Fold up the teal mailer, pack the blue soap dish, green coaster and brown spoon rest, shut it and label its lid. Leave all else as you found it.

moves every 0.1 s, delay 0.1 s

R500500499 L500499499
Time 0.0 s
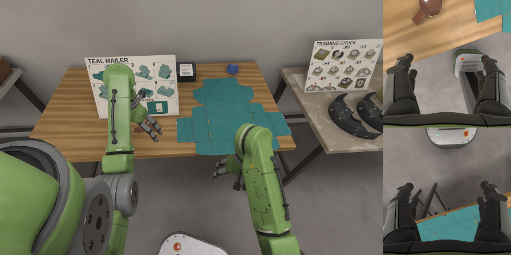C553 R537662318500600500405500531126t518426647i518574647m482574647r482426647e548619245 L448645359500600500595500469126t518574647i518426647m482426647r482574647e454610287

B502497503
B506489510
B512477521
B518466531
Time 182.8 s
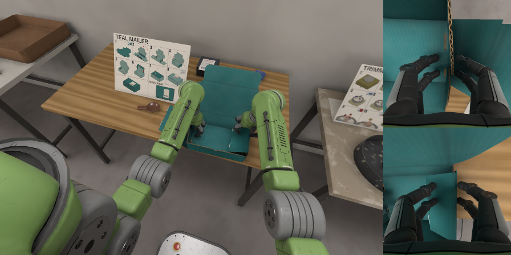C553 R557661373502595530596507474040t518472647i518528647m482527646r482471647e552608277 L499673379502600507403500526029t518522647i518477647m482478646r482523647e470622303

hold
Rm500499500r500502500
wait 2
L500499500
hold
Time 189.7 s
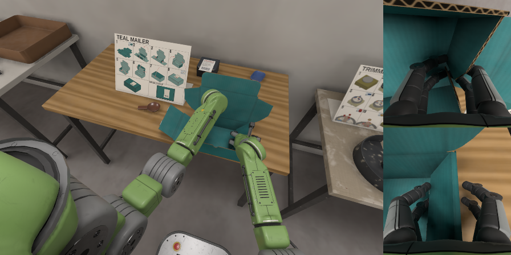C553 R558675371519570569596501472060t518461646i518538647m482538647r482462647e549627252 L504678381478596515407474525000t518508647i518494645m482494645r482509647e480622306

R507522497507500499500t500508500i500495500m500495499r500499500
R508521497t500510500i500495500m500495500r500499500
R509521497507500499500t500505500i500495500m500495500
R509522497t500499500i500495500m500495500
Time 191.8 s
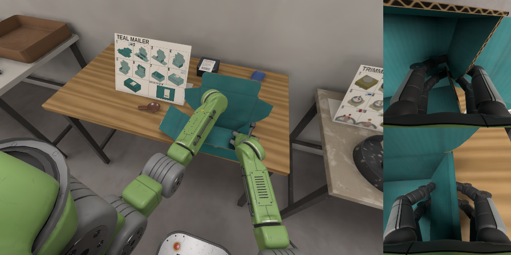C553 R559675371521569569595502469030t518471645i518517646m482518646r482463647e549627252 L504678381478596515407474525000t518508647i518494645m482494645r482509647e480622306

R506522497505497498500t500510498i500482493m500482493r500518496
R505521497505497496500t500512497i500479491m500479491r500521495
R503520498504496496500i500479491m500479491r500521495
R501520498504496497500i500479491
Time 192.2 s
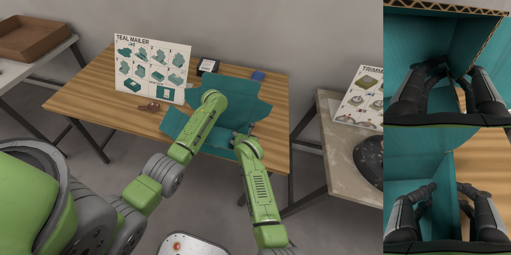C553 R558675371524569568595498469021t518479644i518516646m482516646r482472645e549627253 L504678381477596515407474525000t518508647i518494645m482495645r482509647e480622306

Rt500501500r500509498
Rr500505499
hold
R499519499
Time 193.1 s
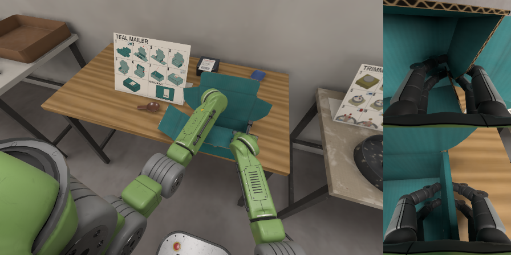C553 R559675370529571564594493465011t518482643i518510644m482510644r482481643e547626253 L503677380477596515407474525000t518508647i518494645m482494645r482509647e479622304

Ri500487493 L500502498
Li500516492m500514493r500481491
R496508497506494502500 L500507497499500500500t500482491i500520489m500519490r500476487
R494517496509490502500 L500513495498500500500i500521489
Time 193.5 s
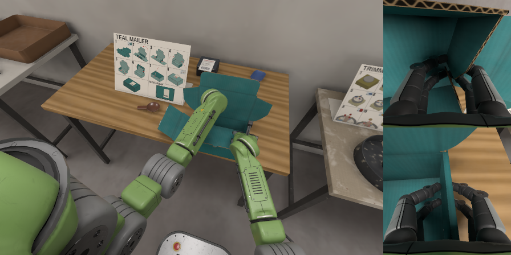C553 R559675370528570566594494467013t518482643i518511644m482511644r482481643e548627252 L503677380477596515407474525000t518508647i518495645m482495645r482509647e479622304

R495520495509490502500 L499514495
Ri500483492 Lr500475487
hold
hold
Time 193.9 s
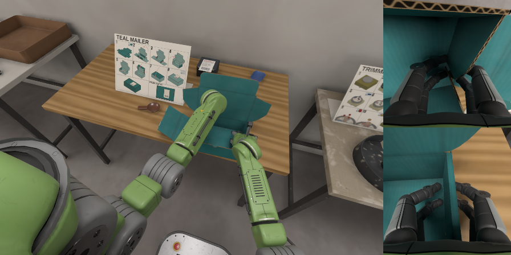C553 R557675372523569569595498470017t518482643i518515646m482516645r482483642e548627253 L503678381477596515407474525000t518508647i518495645m482496644r482510647e479622306

hold
hold
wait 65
R501515495505494500500t500498500i500484493m500484494r500496501
R502509496504493501500t500497501r500495502
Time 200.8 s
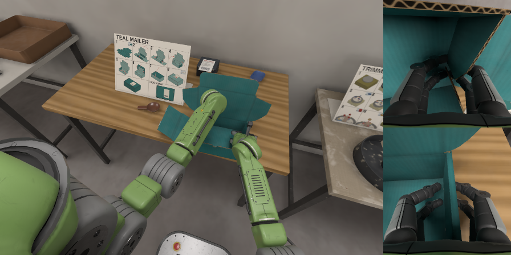C553 R557675372522569568596498470018t518482643i518516646m482516645r482483643e548627253 L503678381477596515407474525000t518508647i518495645m482496644r482510647e479622306

R503503498504492502500t500499500i500483492m500483493r500498501 L500513497
R502498500504492504500t500504499i500479490m500479491r500506499
R503499500505492504500i500479489m500479490r500508497
R502502500i500481491m500482491
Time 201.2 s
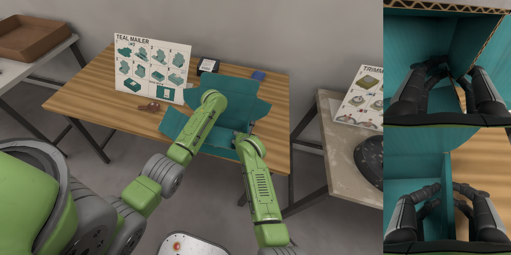C553 R559674371519571568597499474010t518483643i518509643m482509644r482481644e549626252 L503678380477596515407474525000t518508647i518495645m482496644r482510647e479622305

Rt500495504i500513503m500513503r500494503
Rt500495504i500517504m500517504r500498504
Rt500496504i500518504m500518504
Rt500500501i500501502m500501502r500497501
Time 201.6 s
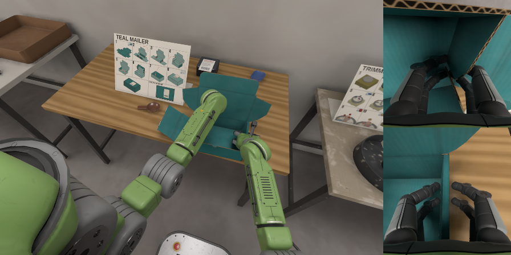C553 R559674371515569571597502478028t518478647i518522647m482522647r482477647e549627250 L504678380478596515407474525000t518508647i518495645m482496644r482510647e479622305

Rt500506500i500496500m500496500r500498500
Rt500507499i500494499r500498499
Rt500506499i500493499m500493499
R500504500t500501500
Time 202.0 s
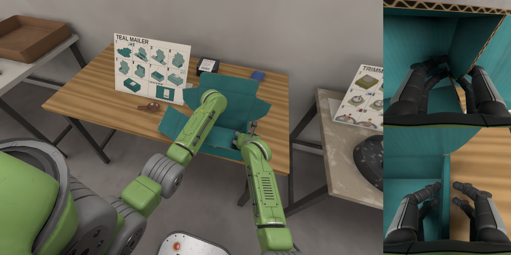C553 R558674371514569571598502478018t518483647i518518647m482518647r482475647e549627250 L503678380477596515407474525000t518508647i518495645m482496644r482510647e479622305

Ri500495500m500495500
Ri500495500m500495500
Ri500495500m500495500
Ri500499500m500495500
Rt500506497i500494497m500494497r500506498
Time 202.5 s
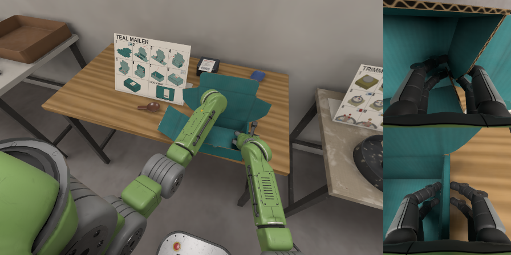C553 R559674371514569571598502478014t518483647i518512647m482512647r482475646e549627250 L503678380477596515407474525000t518509647i518495645m482496644r482510647e479622305

Rt500515494i500482491m500483491r500519494
Rt500522490i500472484m500472484r500529488
Rt500521490i500470483m500470482r500526489
Rr500516493
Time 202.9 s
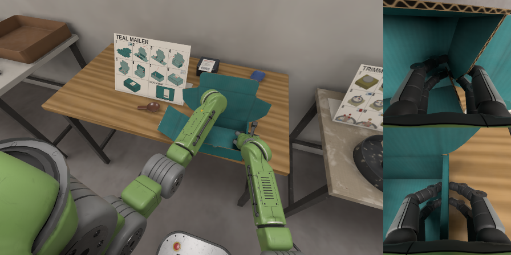C553 R559674371515569571597502478004t518489645i518509645m482508645r482488642e549627250 L503678380477596515407474525000t518509647i518495645m482496644r482510647e479622305

hold
hold
R498508500503500499500t500513494i500480489m500480489r500509497
R498513499504500499500t500509496i500485493m500484492r500504499
R498518499505500501500t500507497i500488494m500488494r500501500
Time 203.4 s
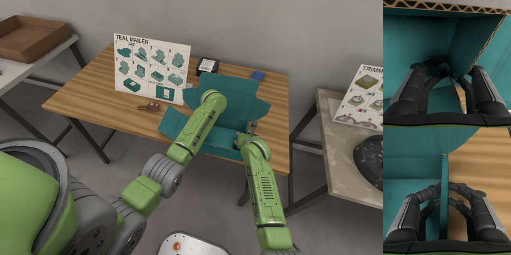C553 R559674372515568571597501478004t518489645i518508645m482508645r482488643e549627250 L503678380477596515407474525000t518509647i518495645m482496644r482510647e479622305

R499523499507500502500t500506498i500490496m500490496
R499527499508500498500t500504498i500492496m500492496r500499500
R499530499508501493500t500503498i500493497m500493497r500498501
R498531499t500503499i500494498m500494498r500498501
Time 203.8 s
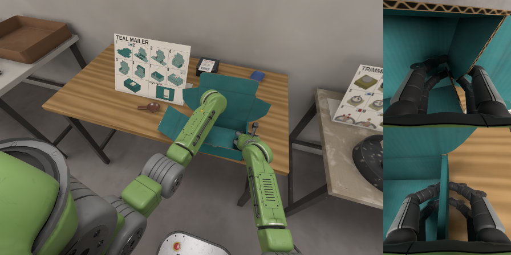C552 R559674373513566574598503480005t518488646i518509645m482508645r482486643e549628251 L503678381477596515407474525000t517509647i518495645m482496644r482510647e479622306

Ri500496499m500497500r500499501
Rt500505499i500498499
Rm500501500
R493528499t500506498i500497499m500499499r500504499
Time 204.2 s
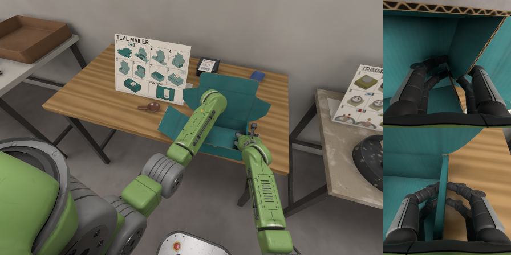C552 R561674373516565575598496483006t518485646i518507644m482504644r482481645e550628250 L504678381478596515407475525000t517508647i518495645m482496644r482510647e479622307

R493522499504506504500t500510496i500492496m500494497r500509497
R493514499501506505500i500491496m500493497
R494506500500506504500t500511496i500490496m500492497r500510497
R495498500499505501500m500491496
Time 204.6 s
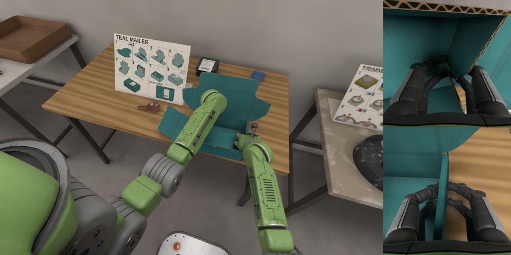C553 R559674372511568572598503482004t519487646i518507645m482506645r482485644e549627250 L503678380477596515407474525000t517509647i518496645m482496644r482510647e478622306

R496497500499504498500
Ri500488495m500488495
hold
hold
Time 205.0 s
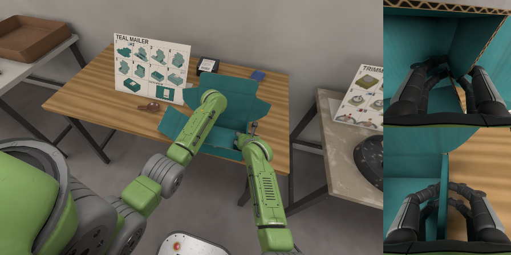C553 R559674371514569571598502479004t519488646i518508645m482507645r482486644e549627250 L503678380477596515407474525000t517509647i518496645m482496644r482510647e478622305

L499510498t501482491i500518491m500516492r500476488
L499506498t501483492i500516492m500515493r500477489
L499503498m500514493r500478489
L499500498i500515492m500514493r500479490
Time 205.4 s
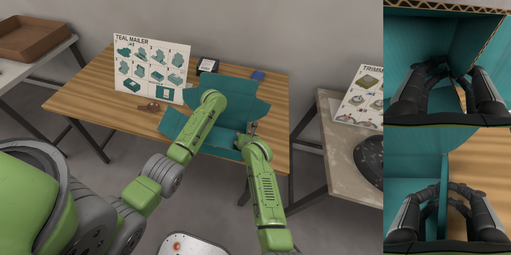C553 R559674370514569571598502479004t519487646i518508645m482507645r482486644e549627249 L503677379477596514407474525000t518509647i518495645m482496644r482510647e478622304

L500500497t501484493i500515493m500513494
Lt501485493r500480491
hold
Li500515493
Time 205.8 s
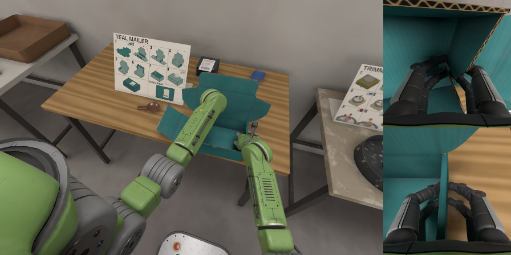C553 R559674370514569571598502479004t519487646i518508645m482507645r482486644e549627248 L503677379477596514407474525000t518508648i518495645m482495645r482510647e478622304

R498500500t500508496i500489495m500489494r500504498 L501501498
R497506501503502499500t500507497i500491496m500491495r500502499
R496511501504502499500i500492497m500492496r500501500 Lr500480491
R496514500t500506497i500493497m500494497r500502499
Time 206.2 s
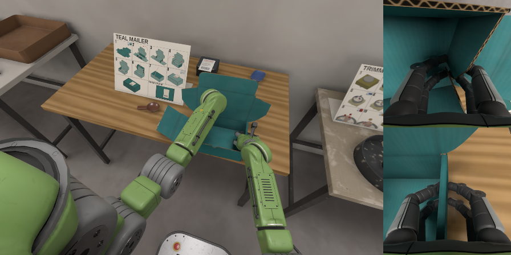C553 R558674371514568572598502479005t519487646i518507645m482507645r482485644e549627249 L503677379477596514407474525000t518509648i518495645m482496645r482510648e478622304

R497516500503502498500t500506498i500494498r500501500
R498518499m500494498
R498520499504503498500i500494498
Rt500505498m500494498
